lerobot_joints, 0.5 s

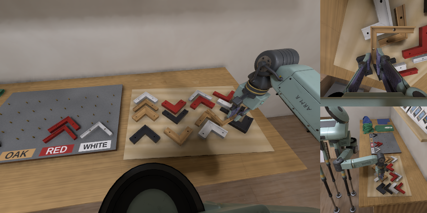R joints 109 99 -78 110 -78 98 -109, 500 -368 91, 0 -1 -100, 93 36 0, 13. Torso joints 619. Base. Head -8 50. Camera 232 -11 524, 64 -9 -77, -14 -99 0
{"j1.pos": 108.9, "j2.pos": 98.8, "j3.pos": -78.4, "j4.pos": 109.5, "j5.pos": -78.1, "j6.pos": 98.0, "j7.pos": -108.6, "grip.pos": 11, "t1.pos": 619.2, "forward.pos": 0.0, "left.pos": 0.0, "turn_left.pos": 0.0, "pan.pos": -8.1, "tilt.pos": 49.9}

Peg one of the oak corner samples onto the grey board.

{"j1.pos": 98.7, "j2.pos": 104.0, "j3.pos": -78.1, "j4.pos": 122.6, "j5.pos": -71.7, "j6.pos": 92.3, "j7.pos": -60.1, "grip.pos": 6, "t1.pos": 619.3, "forward.pos": 0.0, "left.pos": 0.0, "turn_left.pos": 0.0, "pan.pos": -8.0, "tilt.pos": 49.9}
